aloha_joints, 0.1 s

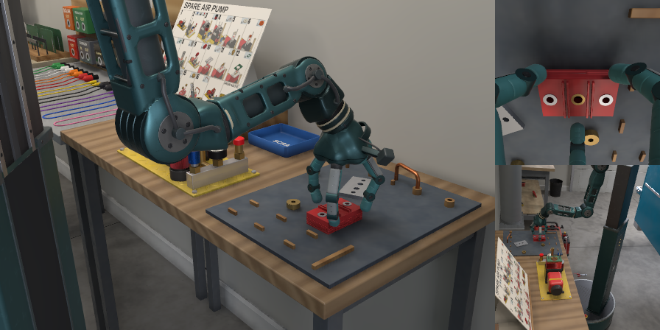R joints -41 1 99 -22 -66 -146, 383 212 35, 1 0 -100, -99 -16 -1, 81, tips 0 -44 152, 39 22 153, -49 29 153. Torso joints 787. Base. Camera 253 -648 468, -3 93 -38, 100 2 -3
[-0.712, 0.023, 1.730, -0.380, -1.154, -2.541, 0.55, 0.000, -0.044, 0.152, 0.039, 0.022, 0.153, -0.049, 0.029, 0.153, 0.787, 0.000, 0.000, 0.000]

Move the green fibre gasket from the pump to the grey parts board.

[-0.778, 0.018, 1.842, -0.392, -1.258, -2.543, 0.47, 0.000, -0.042, 0.152, 0.036, 0.020, 0.153, -0.039, 0.022, 0.153, 0.787, 0.000, 0.000, 0.000]
